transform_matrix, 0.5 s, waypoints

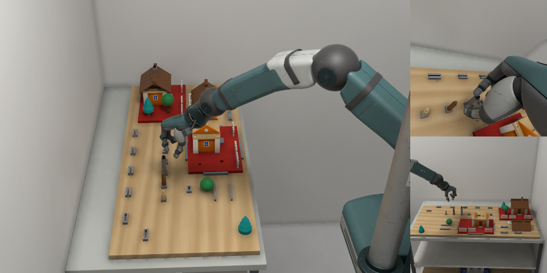R 460 597 165, -5 12 -99, 70 72 5, 11, tips 16 28 125, 15 66 126, 6 44 74. Base. Camera -773 549 1118, 81 -3 -59, -4 -100 -1
matrix: -0.717 0.695 -0.053 0.460 0.687 0.717 0.120 0.597 0.121 0.049 -0.991 0.165; gripper: 0.011; thumb: 0.016 0.028 0.125; index: 0.015 0.066 0.126; middle: 0.006 0.044 0.074
base: 0.000 0.000 0.000

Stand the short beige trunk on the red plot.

matrix: -0.862 0.507 0.001 0.412 0.507 0.862 -0.004 0.627 -0.003 -0.003 -1.000 0.069; gripper: 0.012; index: 0.015 0.065 0.126; middle: 0.006 0.043 0.074
